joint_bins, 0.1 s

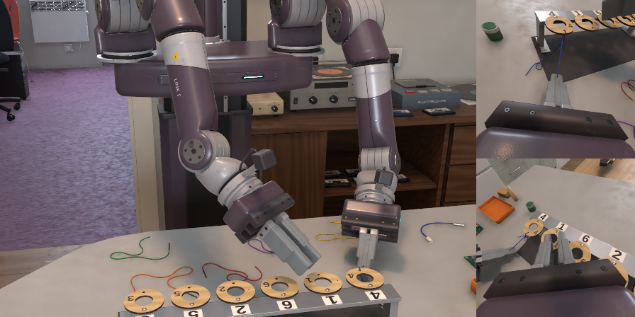R joints -15 59 33 60 -44 -33 -157, 637 49 886, 62 55 -55, 67 -74 0, 14. L joints 12 47 78 38 -50 -45 -165, 558 174 806, 74 -39 -54, -47 -88 0, 0. Torso joints 767. Base. Camera 1310 -164 1303, -92 16 -35, 17 98 0

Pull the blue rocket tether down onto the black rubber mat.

128 128 128 128 128 128 128 38 125 132 124 125 129 131 131 0 128 128 128 128
